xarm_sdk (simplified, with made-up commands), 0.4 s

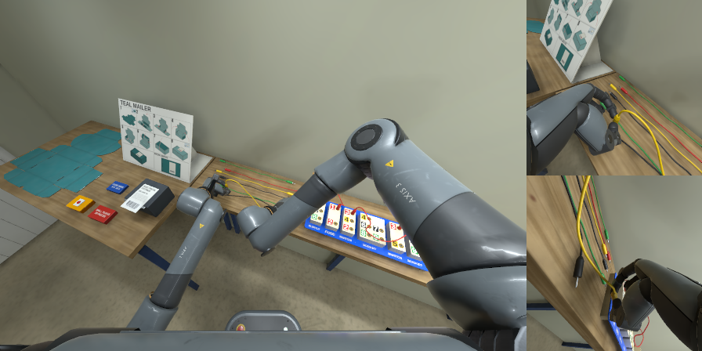R 454 -124 37, -10 -68 -72, 92 -35 20, 0, tips 13 36 107, 25 56 109, 6 45 64, -13 42 57. L 573 149 61, 39 -60 -70, -73 -67 16, 0, tips 16 -36 108, 25 -56 109, 6 -45 64, -14 -43 56. Base. Head 0 48. Camera 130 0 630, 67 0 -74, 0 -100 0
right.set_servo_cartesian([453.6, -124.1, 36.7, 164.9, 41.5, 59.2])
right.set_gripper_position(0)
right.move_thumb(13.4, 35.9, 107.0)
right.move_index(24.7, 55.5, 109.4)
right.move_middle(5.6, 44.8, 64.2)
right.move_ring(-13.4, 41.8, 57.4)
left.set_servo_cartesian([573.4, 148.7, 61.5, 166.9, -44.1, -38.2])
left.set_gripper_position(0)
left.move_thumb(16.4, -35.6, 107.8)
left.move_index(24.8, -56.4, 109.1)
left.move_middle(5.6, -44.5, 63.9)
left.move_ring(-13.5, -42.7, 56.3)
base.move(0.0, 0.0, 0.0)
head.move(-0.1, 47.9)

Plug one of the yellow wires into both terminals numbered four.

right.set_servo_cartesian([467.5, -133.4, 106.0, 168.6, 22.9, 57.8])
right.set_gripper_position(2)
right.move_thumb(21.0, 53.2, 97.3)
right.move_index(23.7, 38.5, 97.6)
right.move_middle(5.6, 45.9, 61.9)
right.move_ring(-13.4, 42.3, 56.3)
left.set_servo_cartesian([569.3, 125.6, 121.9, 166.9, -44.0, -33.4])
left.set_gripper_position(4)
left.move_thumb(21.4, -49.6, 100.8)
left.move_index(23.8, -43.4, 100.1)
left.move_middle(5.6, -44.6, 63.9)
